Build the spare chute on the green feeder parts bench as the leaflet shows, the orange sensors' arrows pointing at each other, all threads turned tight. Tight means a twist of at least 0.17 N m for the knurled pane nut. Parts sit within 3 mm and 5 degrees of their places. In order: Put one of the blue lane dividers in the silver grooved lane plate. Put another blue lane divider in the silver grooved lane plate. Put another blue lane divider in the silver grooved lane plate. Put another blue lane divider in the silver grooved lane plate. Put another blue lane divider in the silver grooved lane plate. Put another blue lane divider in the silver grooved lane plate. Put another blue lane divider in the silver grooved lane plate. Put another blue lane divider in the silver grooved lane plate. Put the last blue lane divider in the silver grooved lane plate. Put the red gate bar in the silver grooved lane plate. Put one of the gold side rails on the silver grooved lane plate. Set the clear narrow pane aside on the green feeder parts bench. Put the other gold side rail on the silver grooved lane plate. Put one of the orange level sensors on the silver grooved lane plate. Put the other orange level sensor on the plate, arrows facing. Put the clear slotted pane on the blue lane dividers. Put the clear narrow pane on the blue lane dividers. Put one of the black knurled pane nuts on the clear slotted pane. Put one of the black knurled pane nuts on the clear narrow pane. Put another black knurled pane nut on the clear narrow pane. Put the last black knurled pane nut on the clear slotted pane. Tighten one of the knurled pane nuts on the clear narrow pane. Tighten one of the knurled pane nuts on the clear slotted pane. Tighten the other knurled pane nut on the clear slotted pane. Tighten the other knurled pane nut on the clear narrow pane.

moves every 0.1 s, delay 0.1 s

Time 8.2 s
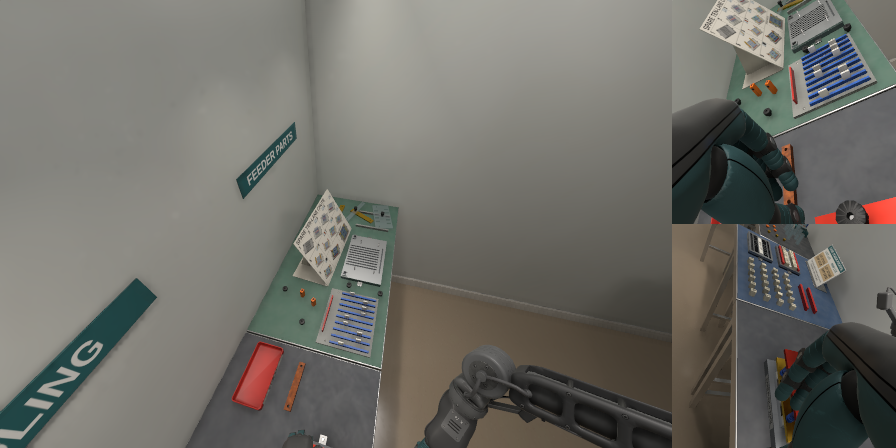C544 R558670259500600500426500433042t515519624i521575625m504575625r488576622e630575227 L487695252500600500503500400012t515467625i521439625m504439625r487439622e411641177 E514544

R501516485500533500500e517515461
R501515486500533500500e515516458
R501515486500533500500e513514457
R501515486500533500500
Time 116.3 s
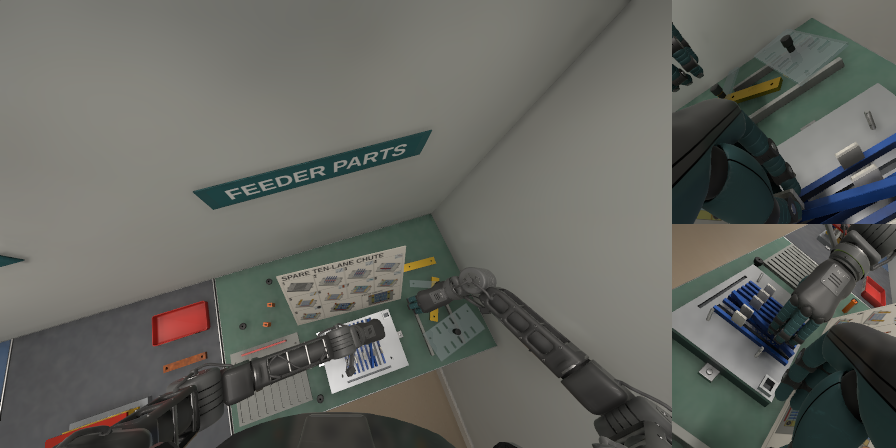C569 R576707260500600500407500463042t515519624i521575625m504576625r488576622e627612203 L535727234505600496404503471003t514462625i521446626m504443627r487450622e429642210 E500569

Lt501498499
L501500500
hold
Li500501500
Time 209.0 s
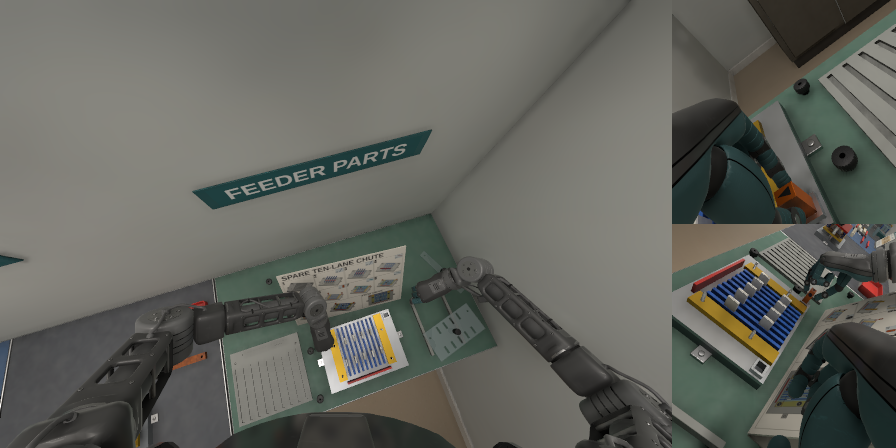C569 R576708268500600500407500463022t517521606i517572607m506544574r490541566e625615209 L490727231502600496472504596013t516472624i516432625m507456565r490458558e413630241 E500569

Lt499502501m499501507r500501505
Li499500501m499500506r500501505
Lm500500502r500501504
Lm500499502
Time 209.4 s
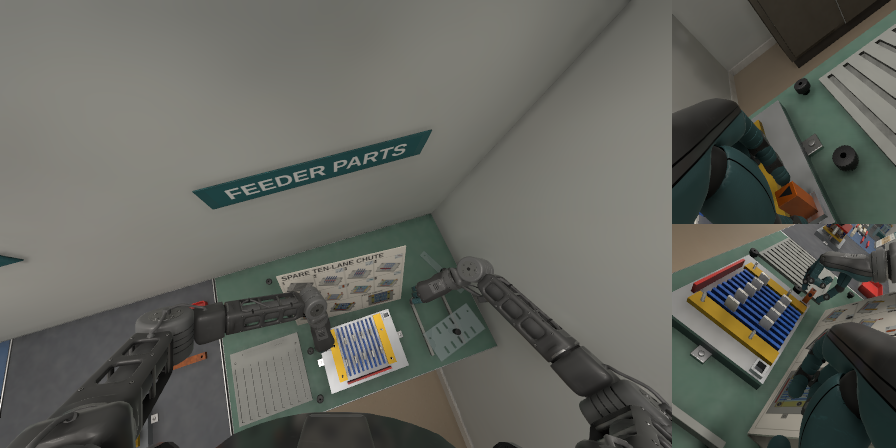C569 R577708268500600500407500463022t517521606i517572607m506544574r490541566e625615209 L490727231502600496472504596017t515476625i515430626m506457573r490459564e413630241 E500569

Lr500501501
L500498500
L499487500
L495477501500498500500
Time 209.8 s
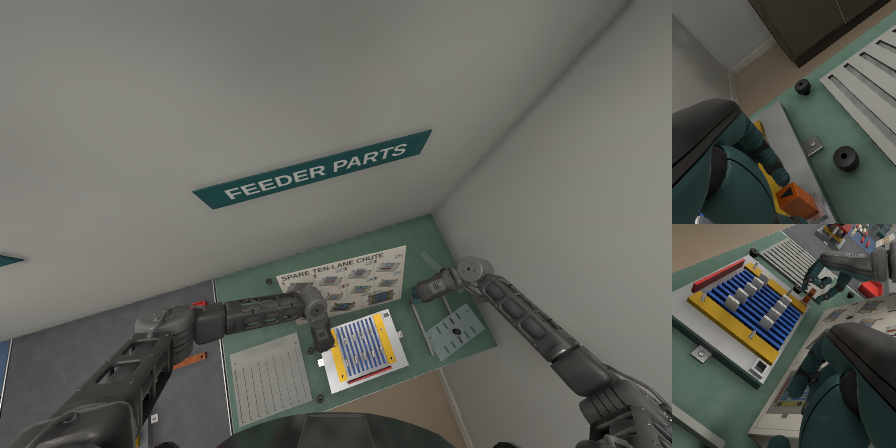C569 R577708268500600500407500463022t517521606i517572607m506544574r490541566e625615209 L490725231502600496472504596017t515476625i515431626m506456574r490460566e412630242 E500569

L479477503500490500500
L461482504500480500500
L449487504500475500500
L448489506501473500500
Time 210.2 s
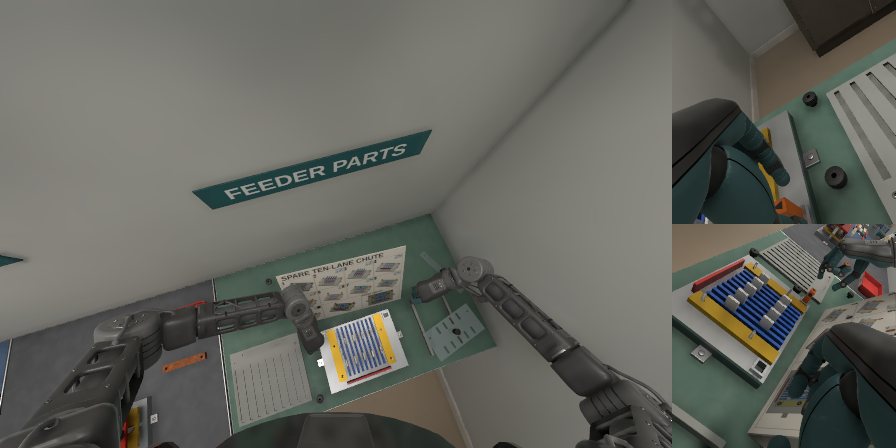C569 R576708268500600500407500463022t517521606i517572607m506544574r490541566e625615209 L476717233503600497450504587017t515476625i515431626m506456574r490460566e394622236 E500569

L449491509501472500500
L449492512501470500500
L450495517500469501500
L453497522500469501500
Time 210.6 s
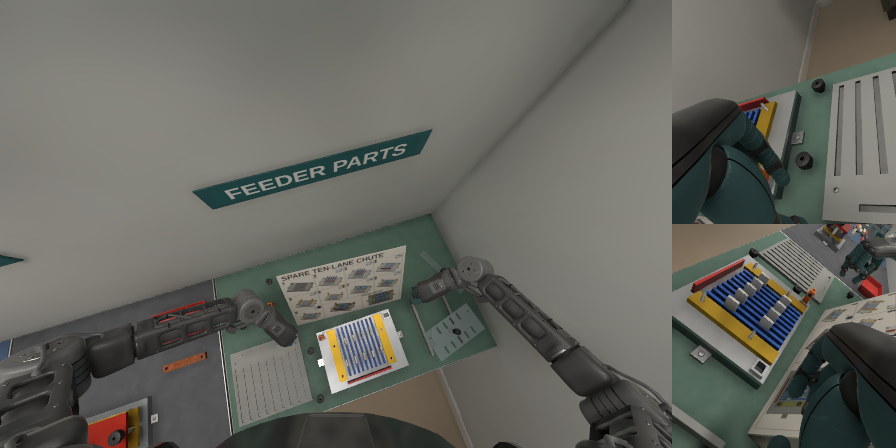C569 R576708268500600500407500463022t517521606i517572607m506544574r490541566e625615209 L453713239502600499415502553017t515476625i515431626m506456574r490460566e376608225 E500569

L459501531500469501500
L466505538501469501500e490485494
L478510544501471501500e499497501
L488514546500475501500e506508506
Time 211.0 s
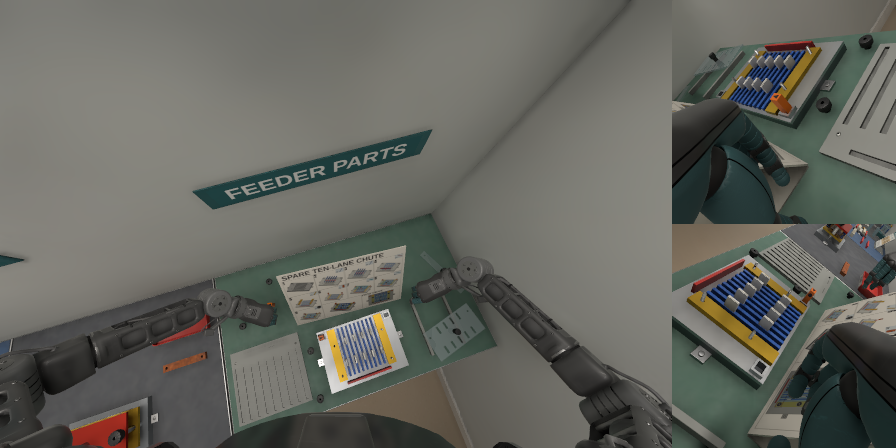C569 R576708268500600500407500463022t517521606i517572607m506544574r490541566e625615209 L441715253501600500402501518017t515476625i515431626m506456574r490460566e371602221 E500569

L496519538500482500500
L500521525500489500500
L501515511
hold
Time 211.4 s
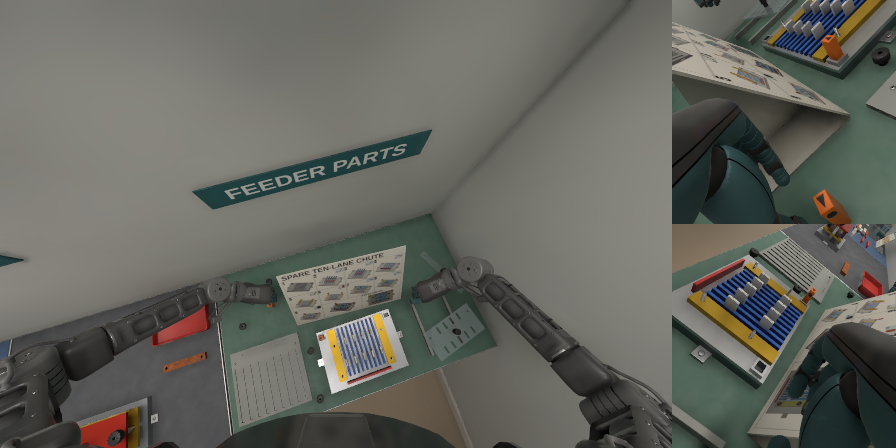C569 R577708268500600500407500463022t517521606i517572607m506544574r490541566e625615209 L440723264501600499400501499017t515476625i515431626m506456574r490460566e375608224 E500569

L499501500501500501500
hold
hold
L500504494
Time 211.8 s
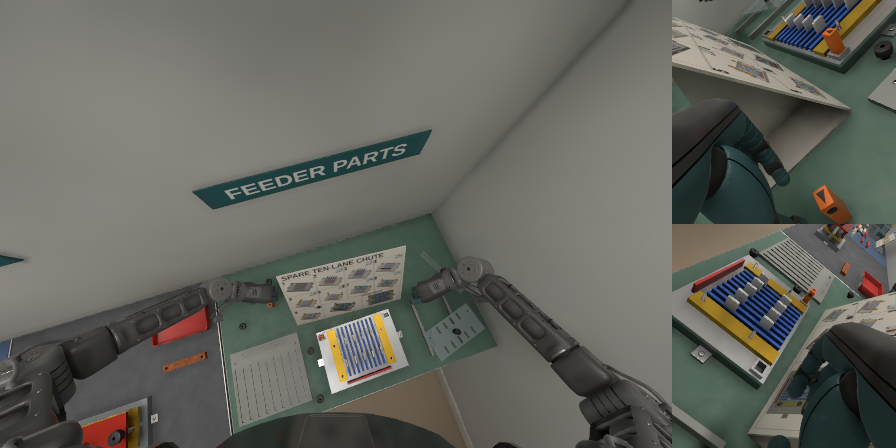C569 R577708268500600500407500463022t517521606i517572607m506544574r490541566e625615209 L440723264500600500400500499017t515476625i515431626m506456574r490460566e375608224 E500569

L500509488500499500500
L501514486
L501515490
L500514495
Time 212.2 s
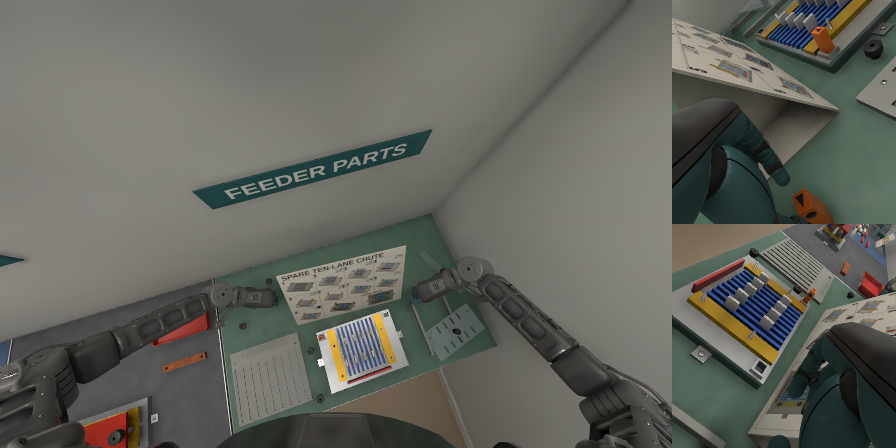C569 R577708268500600500407500463022t517521606i517572607m506544574r490541566e625615209 L440728260500600500400500498017t515476625i515431626m506456574r490460566e377610222 E500569

L500513498
L500508500
hold
L499500500500499500500
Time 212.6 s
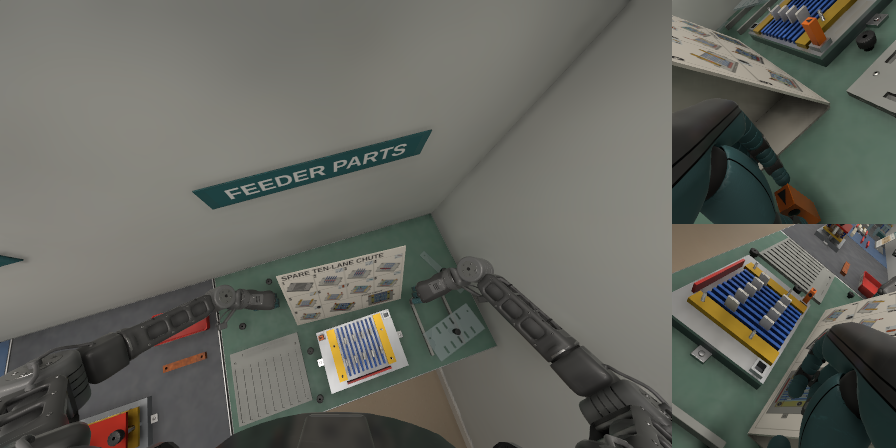C569 R576708268500600500407500463022t517521606i517572607m506544574r490541566e625615209 L440731259500600500400500498017t515476625i515431626m506456574r490460566e379613221 E500569

hold
hold
Lt500493500i500507500
hold
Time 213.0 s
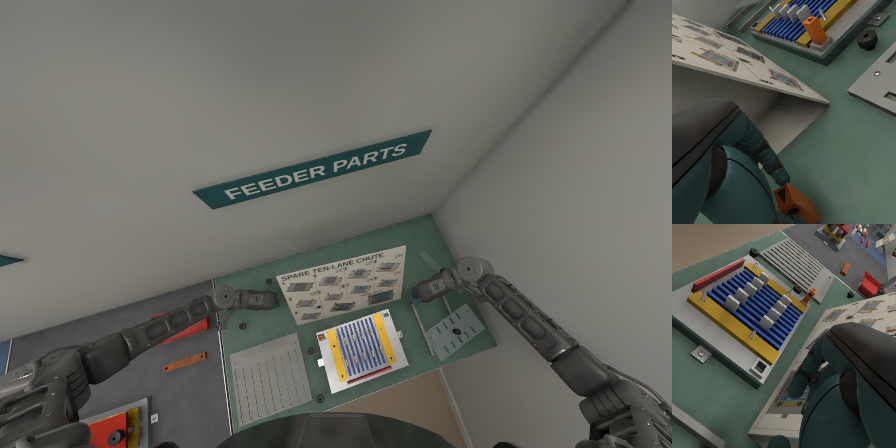C569 R577708268500600500407500463022t517521606i517572607m506544574r490541566e625615209 L440731259500600500400500497015t515474625i515432626m506456574r490460566e379613221 E500569

Lt500494499i501508499
Lt500494499i501508499
Lt500495500
Lt501496499i501505499
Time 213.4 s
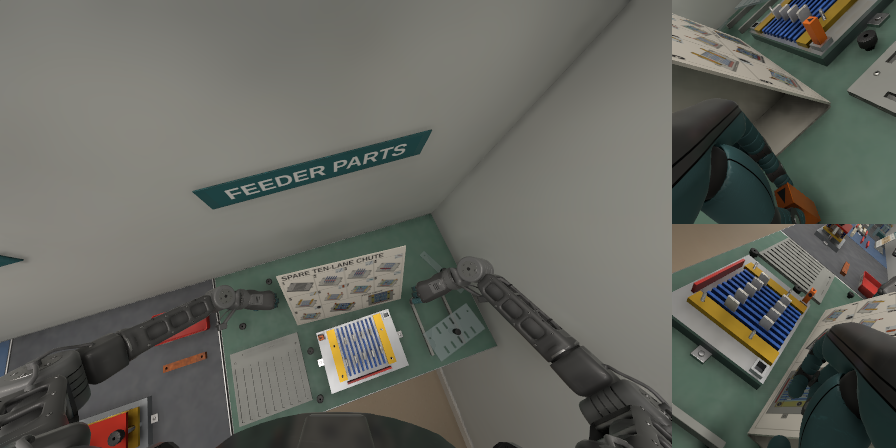C569 R577708268500600500407500463022t517521606i517572607m506544574r490541566e625615209 L440731259500600500400500497006t515469625i515440626m506456574r490460566e379613221 E500569

Lt501490497i501509497m500500497r500500497
Lt502485495i502514495
L500499500i502513495m500500497r500500497
L500492500t501484495i502515495m500500497r500500497
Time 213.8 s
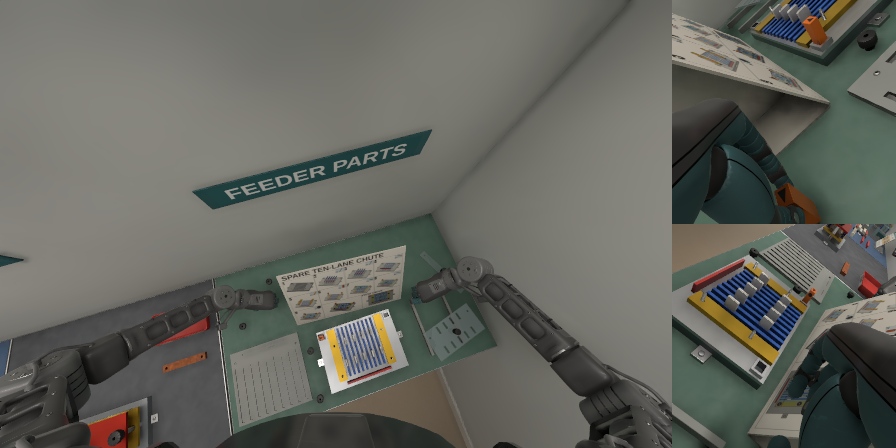C569 R577708268500600500407500463022t517521606i517572607m506544574r490541566e625615209 L440731259500600500400500497005t515468624i516440626m506456571r490460563e378613221 E500569

L500483500m500500497
L500472501m500500497r500500497
L500465500
L500465500t502485495m500500497r500499497
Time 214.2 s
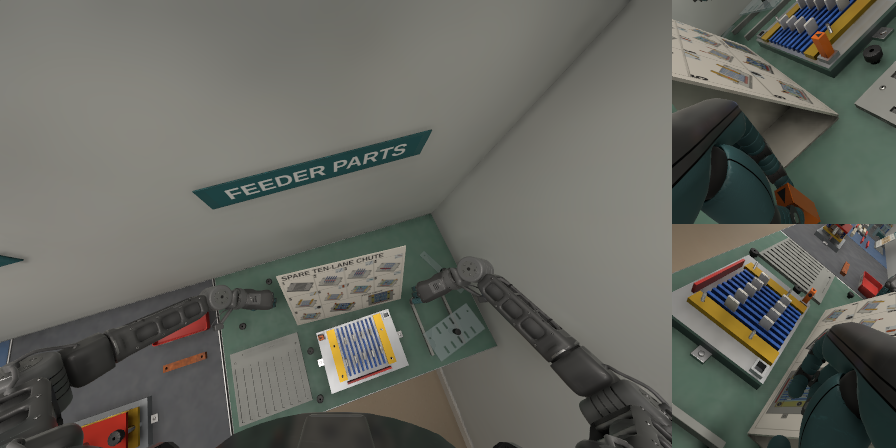C569 R577708268500600500407500463022t517521606i517572607m506544574r490541566e625615209 L440719259500600500400500497005t515468624i515440626m506456568r490460559e373605221 E500569

L500471499
L501484500e493487502
Lm500500497r500499498
hold
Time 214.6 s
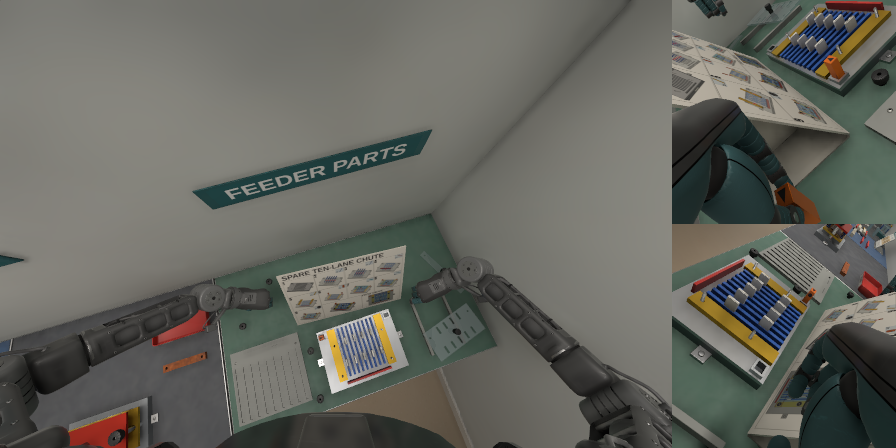C569 R577708268500600500407500463022t517521606i517572607m506544574r490541566e625615209 L440713259500600500400500497005t515468624i515440626m506455565r490459557e370600221 E500569

L500500499
L501498498
L508491494500496500500
L518483488500491499500
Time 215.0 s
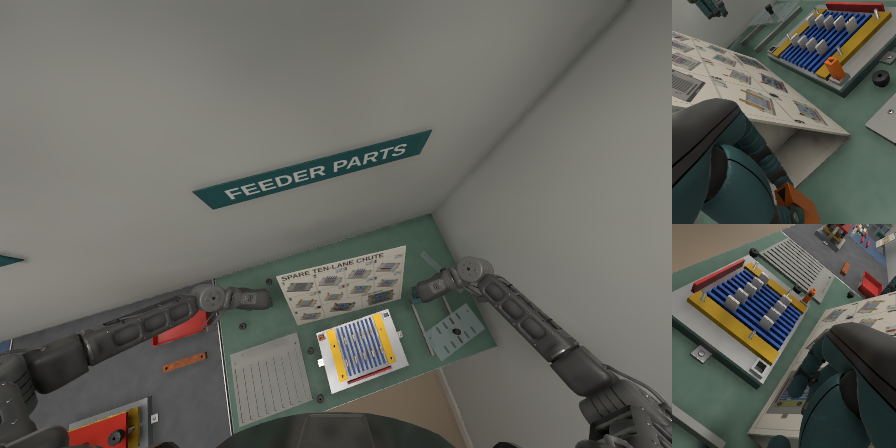C569 R577708268500600500407500463022t517521606i517572607m506544574r490541566e625615209 L441712258500600500400500495005t515468624i515440626m506455563r490458556e369599221 E500569

L527479484500489499500
L533478482500489499500e498500487
L541481484500489499500e504512480
L547485486500490499500e511524477
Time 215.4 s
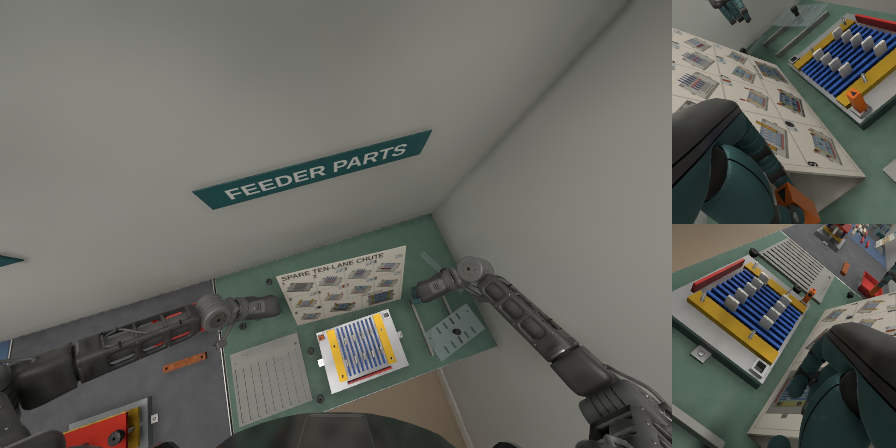C569 R576708268500600500407500463022t517521606i517572607m506544574r490541566e625615209 L454703251501600500402501480005t515468624i515440626m506455563r490458556e368599216 E500569

L551490490500491499500
L552495493500493499500
L553499495501495499500
L554502496501497499500
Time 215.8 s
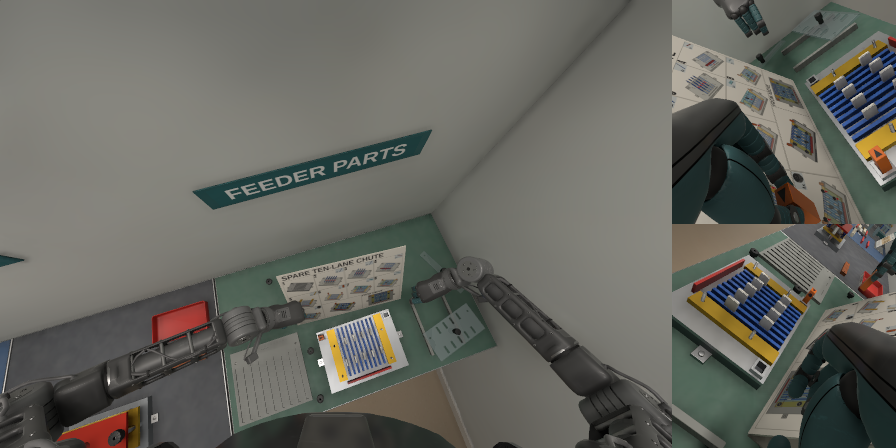C569 R576709268500600500407500463022t517521606i517572607m506544574r490541566e625615209 L476701248502600501405503470005t515468624i515440626m506455563r490458556e378614208 E500569

L554504497
L554505499500499500500
L554506499500499500500
L554508498
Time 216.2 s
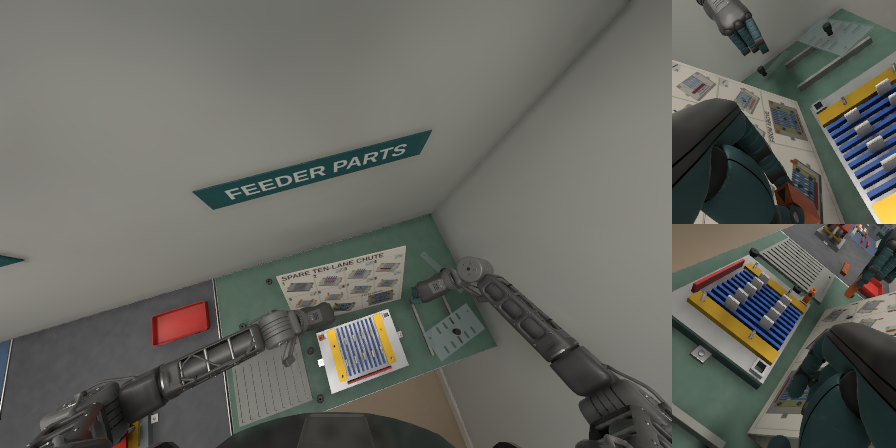C569 R577709268500600500407500463022t517521606i517572607m506544574r490541566e625615209 L499703247503600501405503468005t515468624i515440626m506455563r490458556e395629205 E500569

L553509499
L553510501501500499500
L553511502
L552511502
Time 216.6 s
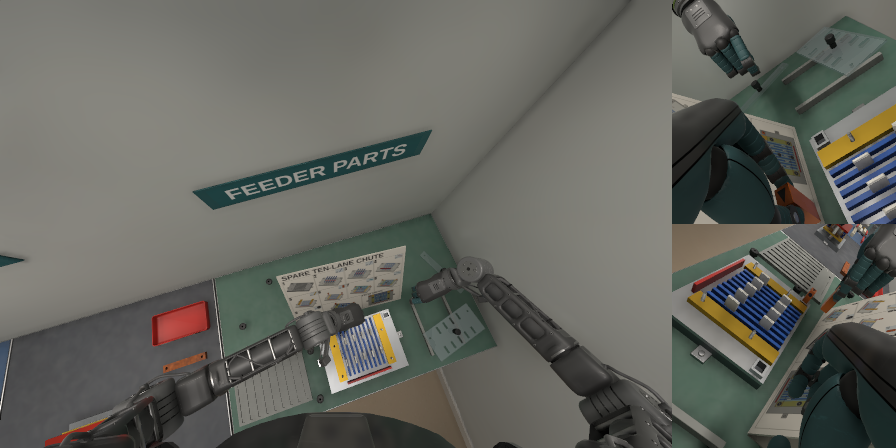C569 R576709268500600500407500463022t517521606i517572607m506544574r490541566e625615209 L521707247503600501405504468005t515468624i515440626m506455563r490458556e415639206 E500569

L552511502500501500500
L552511502e547508515
L549514502500501499500
L543518503500501499500
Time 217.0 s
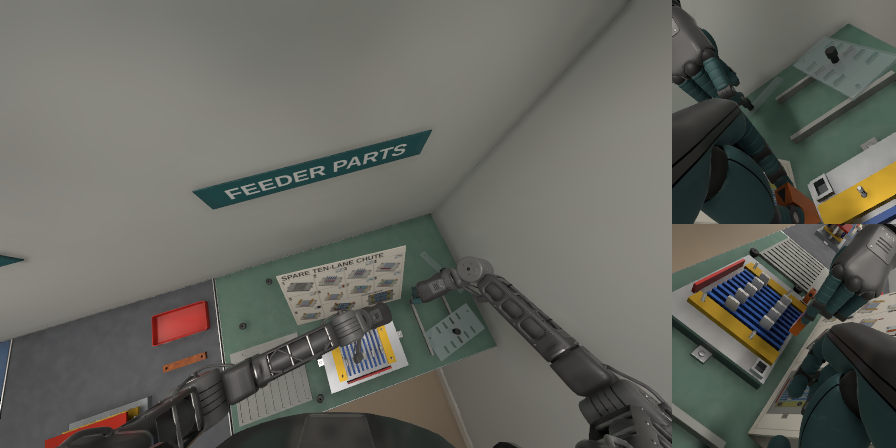C569 R577708268500600500407500463022t517521606i517572607m506544574r490541566e625615209 L543712248504600501405504469005t515468624i515440626m506455563r490458556e435642211 E500569

L530523501500501499500
L515525501
L503519501
L500509500
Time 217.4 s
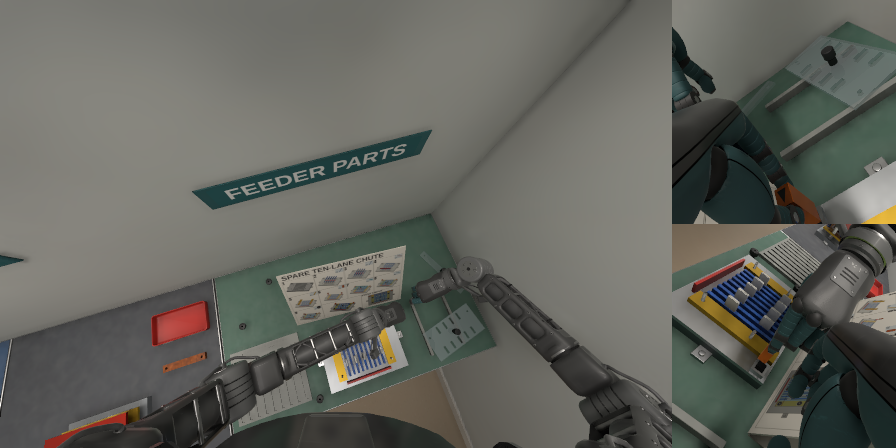C569 R576708268500600500407500463022t517521606i517572607m506544574r490541566e625615209 L551721249504600501405504470005t515468624i515440626m506455563r490458556e446642213 E500569

hold
hold
hold
L499501502499500500500
L499503505
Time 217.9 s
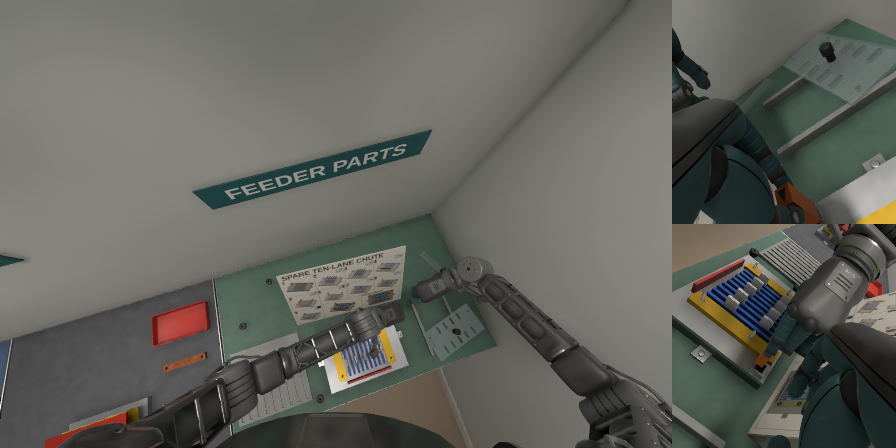C569 R577708268500600500407500463022t517521606i517572607m506544574r490541566e625615209 L551722249504600501405504470005t515468624i515440626m506455563r490458556e446642214 E500569

hold
hold
hold
hold
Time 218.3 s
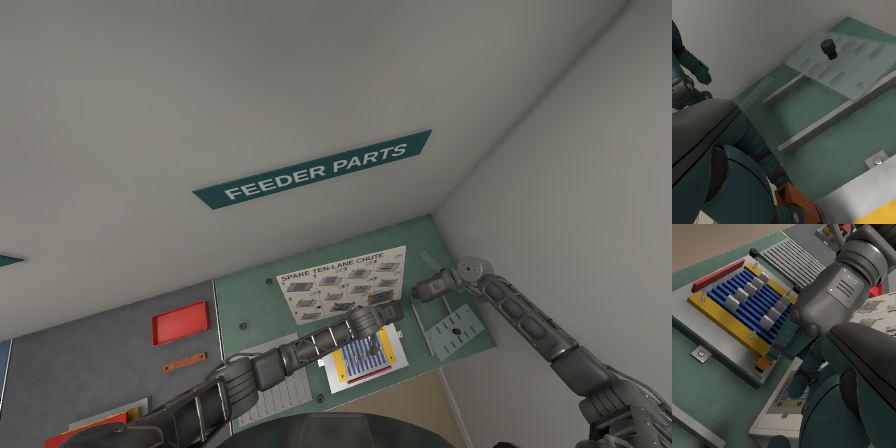C569 R576708268500600500407500463022t517521606i517572607m506544574r490541566e625615209 L551722250504600500405504470005t515468624i515440626m506455563r490458556e446642215 E500569

L501501501
hold
L501502501
L500503500
L500503500
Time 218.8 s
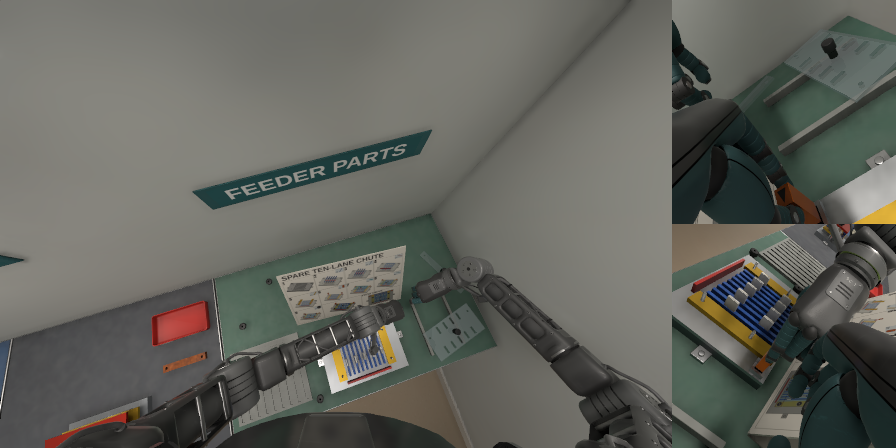C569 R577708268500600500407500463022t517521606i517572607m506544574r490541566e625615209 L551723250504600500405504470005t515468624i515440626m506455563r490458556e447642215 E500569

L500504500
L500505500
L500506500
L500507500
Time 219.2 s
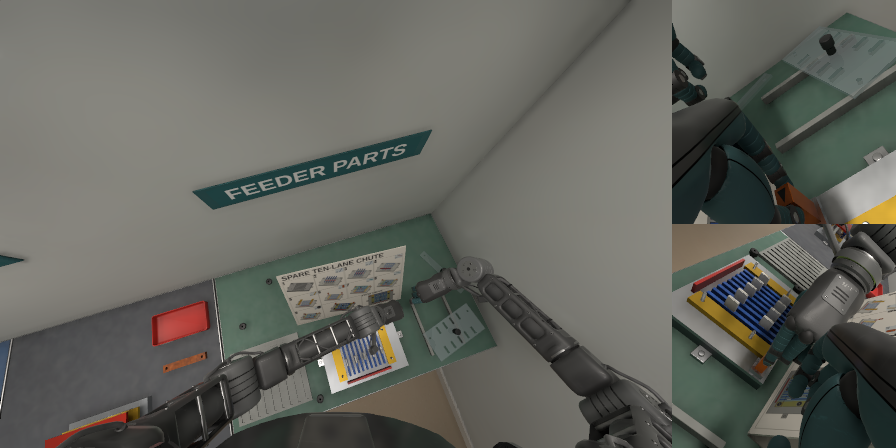C569 R576708268500600500407500463022t517521606i517572607m506544574r490541566e625615209 L551725250504600500405504470005t515468624i515440626m506455563r490458556e448642216 E500569

L500507500
hold
hold
L500500500
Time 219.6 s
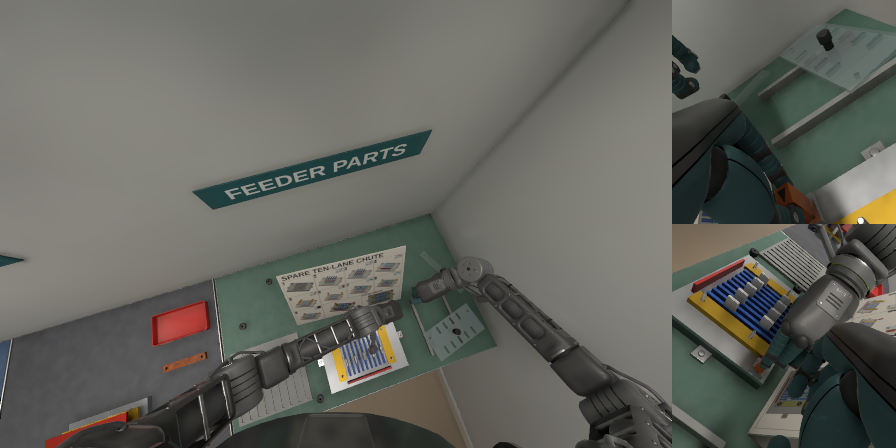C569 R577708268500600500407500463022t517521606i517572607m506544574r490541566e625615209 L551727250504600500405504470005t515468624i515440626m506455563r490458556e449642216 E500569

hold
Lt502489497i502512496r500499500
Lt501496499i501504499
Lt500501500i500499500r500501500
Lt500503500i500497500r500501500
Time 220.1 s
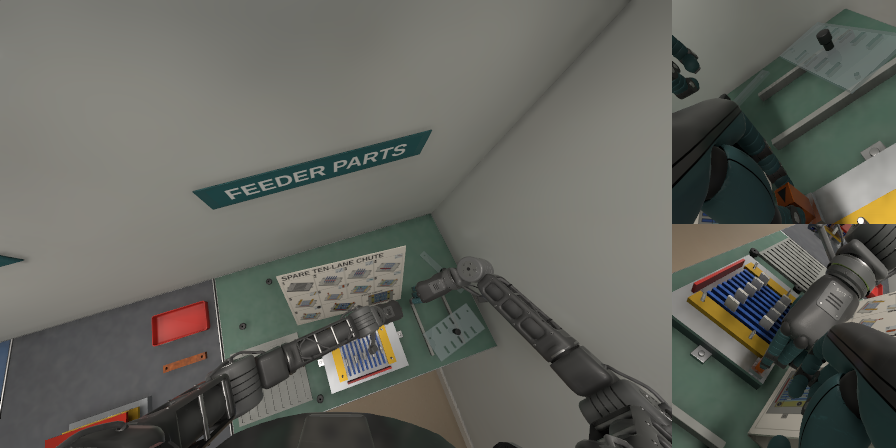C569 R577708268500600500407500463022t517521606i517572607m506544574r490541566e625615209 L551727250504600500405504470007t515469624i516439626m506455563r490458556e449642216 E500569

Lt500505500i499495500
Lt500509500i499490499m500500502r500501504
Lt500505500i500493500m500501507r500501506
Lt500502500i500497500m500500505r500500507
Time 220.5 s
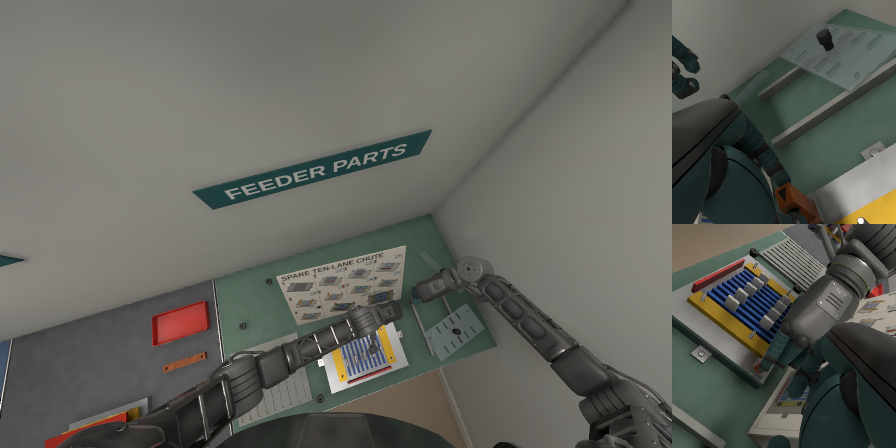C569 R577708268500600500407500463022t517521606i517572607m506544574r490541566e625615209 L551727250504600500405504470018t515476624i515430625m506456566r490459559e449642216 E500569

Lm500500506r500500506
Lm500500505
Lm500501504r500501502
Lm500500502
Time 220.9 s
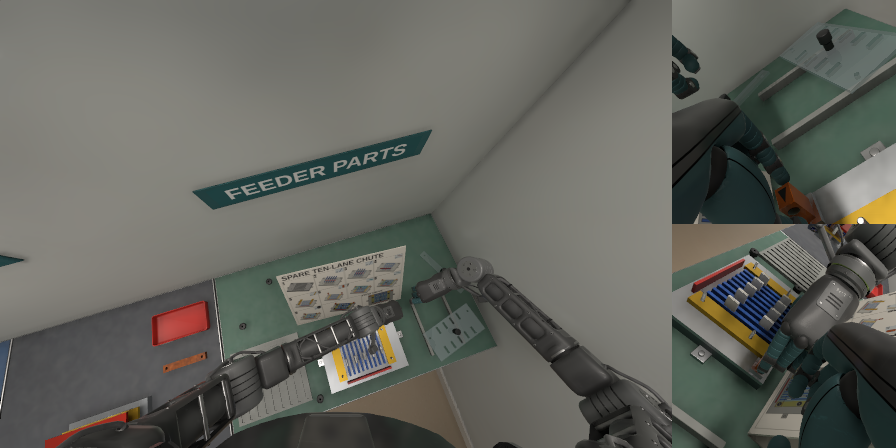C569 R577708268500600500407500463022t517521606i517572607m506544574r490541566e625615209 L551727250504600500405504470018t515476624i515430626m507457574r490460566e449642216 E500569

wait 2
Rt500498504i499504506m500500504
Rt501490513i501514515m499505523
Rt502478517i501526516m498528544
Rt499471511i504527508m499552542
